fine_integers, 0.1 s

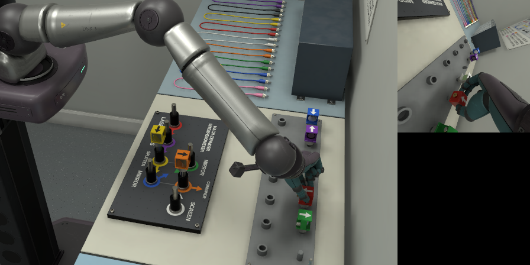R 743 -74 63, 44 0 -90, 0 100 0, 25, tips 15 26 124, 24 66 126, 6 66 125, -10 40 62, -21 40 56. Base. Camera 679 -925 915, -16 75 -64, 98 22 0
74334,-7373,6337,-43,26890,-57,2543,1500,2579,12420,2377,6615,12550,645,6629,12489,-1008,4003,6190,-2087,3951,5574,0,0,0

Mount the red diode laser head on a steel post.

74241,-7306,8243,-45,26886,-59,1078,1589,3850,12083,2275,5648,12361,553,5871,12295,-1008,4003,5890,-2087,3951,5374,-15,17,1
